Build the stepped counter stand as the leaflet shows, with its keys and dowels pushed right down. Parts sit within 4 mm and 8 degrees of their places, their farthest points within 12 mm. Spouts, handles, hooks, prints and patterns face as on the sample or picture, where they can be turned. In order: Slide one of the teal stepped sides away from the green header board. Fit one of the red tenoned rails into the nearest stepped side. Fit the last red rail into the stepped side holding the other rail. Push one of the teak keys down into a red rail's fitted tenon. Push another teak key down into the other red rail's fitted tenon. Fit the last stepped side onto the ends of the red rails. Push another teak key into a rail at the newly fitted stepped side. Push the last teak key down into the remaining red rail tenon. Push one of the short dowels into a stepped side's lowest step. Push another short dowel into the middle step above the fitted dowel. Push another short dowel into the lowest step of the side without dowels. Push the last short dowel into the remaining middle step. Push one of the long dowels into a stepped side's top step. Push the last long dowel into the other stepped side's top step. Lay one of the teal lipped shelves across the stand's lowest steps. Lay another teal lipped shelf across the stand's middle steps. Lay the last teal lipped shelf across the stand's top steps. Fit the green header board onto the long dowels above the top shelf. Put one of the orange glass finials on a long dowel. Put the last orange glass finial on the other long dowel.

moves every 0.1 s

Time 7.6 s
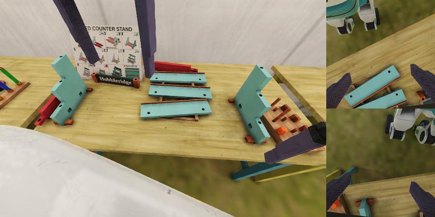C551 R577575260500600500407500538128e628519206 L477538304500600500407500538128e405487293 E521551

hold
B499500503
B497500510
B494500521
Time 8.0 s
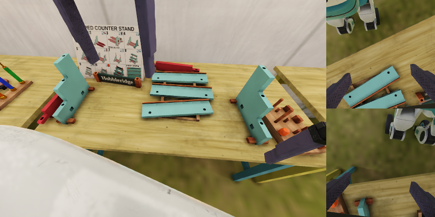C551 R577575260500600500407500538128e628519205 L477538304500600500407500538128e405487294 E521551

B491500531
B487500541
R499500500 L499500500 B485499550
B483499558
